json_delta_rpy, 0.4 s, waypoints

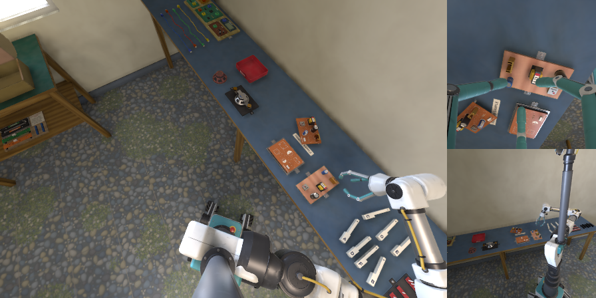R 450 -464 158, 19 21 -96, -60 80 6, 53, tips 0 -32 200, 29 16 200, -28 16 199. Base. Camera 103 7 1009, 35 13 -93, 32 -95 -1

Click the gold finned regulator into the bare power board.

{"arm": {"position": {"x": 55.0, "y": -12.5, "z": -80.3}, "rotation": {"roll": -12.2, "pitch": 10.7, "yaw": 13.8}, "thumb": {"thumb_x": 0.0, "thumb_y": -0.2, "thumb_z": 0.0}, "index": {"index_x": 0.3, "index_y": 0.1, "index_z": 0.1}, "middle": {"middle_x": -0.1, "middle_y": 0.7, "middle_z": 0.2}}, "base": {"forward": -0.1, "left": 0.1, "turn_left": 0.0}}
